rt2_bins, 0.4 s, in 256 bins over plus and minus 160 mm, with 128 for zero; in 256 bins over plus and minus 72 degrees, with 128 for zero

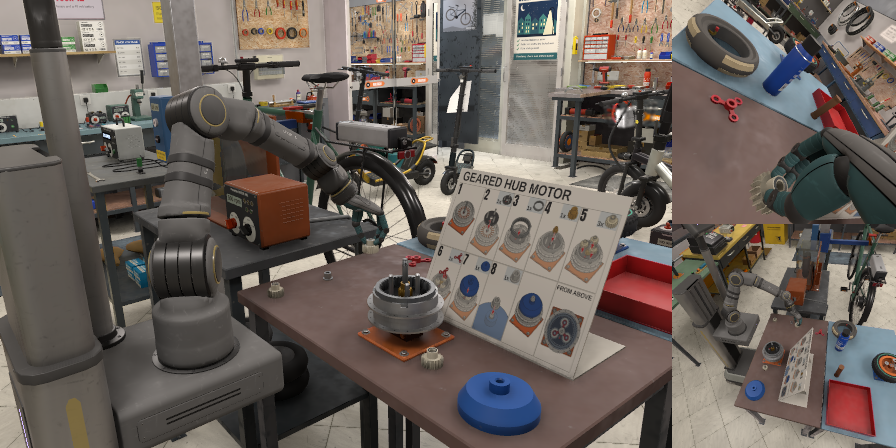R 522 77 106, 1 0 -100, 82 -57 1, 10, tips 13 29 103, 18 51 105, 4 53 104. Base. Camera -260 -860 520, 57 77 -29, 80 -60 -4

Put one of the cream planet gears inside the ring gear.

0 98 68 163 128 128 121 255 128 129 128 128 127 127 128 126 127 128 128 128
